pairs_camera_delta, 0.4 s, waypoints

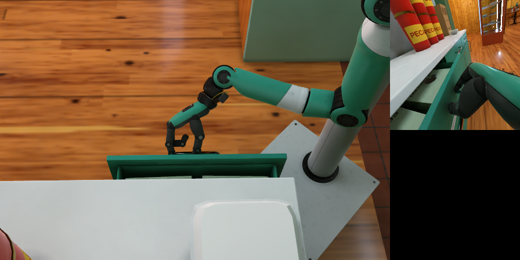R -34 76 1379, 1 98 19, -100 1 -1, 20, tips 21 30 153, 22 86 155, 9 54 93. Camera 1295, 1 -52 -85

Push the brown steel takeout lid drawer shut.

position x=+0 y=+68 z=-42 rotation rx=-0.4 ry=+0.1 rz=+0.5 grip=+1 thumb thumb_x=+0 thumb_y=+0 thumb_z=+0 index index_x=+0 index_y=+0 index_z=+0 middle middle_x=+0 middle_y=+0 middle_z=-1
